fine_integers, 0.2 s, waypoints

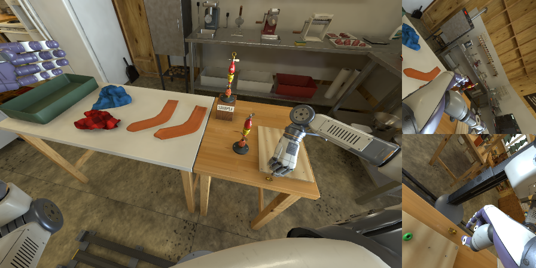R 330 -377 872, 11 23 -97, -85 53 3, 9, tips 15 29 125, 16 64 125, 6 43 74, -10 40 66, -21 39 59. L 479 182 1299, -4 -100 7, -98 6 20, 96, tips 15 12 123, 21 -106 124, 4 -106 125, -13 -107 122, -28 -104 102. Camera 127 -22 1387, 66 -19 -73, -27 -96 0
32972,-37726,87218,-14198,25564,2152,938,1501,2918,12474,1556,6381,12530,640,4330,7382,-986,4005,6586,-2080,3915,5914,47902,18207,129923,12134,-10348,10568,9600,1501,1196,12309,2112,-10563,12424,398,-10617,12531,-1257,-10692,12153,-2815,-10436,10223

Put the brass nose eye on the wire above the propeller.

32333,-37625,84521,-15075,24974,2060,922,1510,2919,12479,1544,6416,12531,634,4322,7382,-996,4012,6564,-2115,3914,5928,47912,18173,129932,12138,-10347,10571,9600,1501,1195,12309,2112,-10563,12425,398,-10616,12531,-1257,-10692,12153,-2815,-10436,10223
